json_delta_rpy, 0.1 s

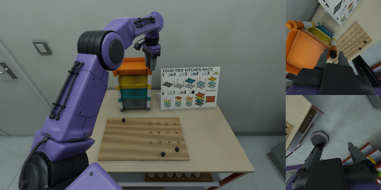R 373 -453 475, 0 0 -100, 0 -100 0, 94. L 623 391 370, -1 0 -100, -37 -93 0, 38. Base. Head 38 44. Camera 116 51 734, 57 44 -69, 61 -79 0

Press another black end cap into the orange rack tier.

{"left": {"position": {"x": -1.2, "y": 0.5, "z": 7.1}}}
